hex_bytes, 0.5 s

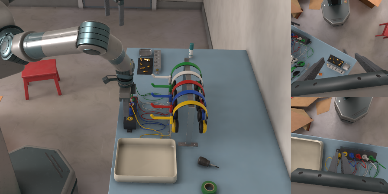R -82 1146 1312, 0 100 0, 3 0 100, 12. L -161 925 1820, 0 100 0, -58 0 81, 128. Camera 1257, 0 63 78, 100 -1 0

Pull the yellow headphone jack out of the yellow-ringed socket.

8C7639AAB800800800EA67FB801803800800800000
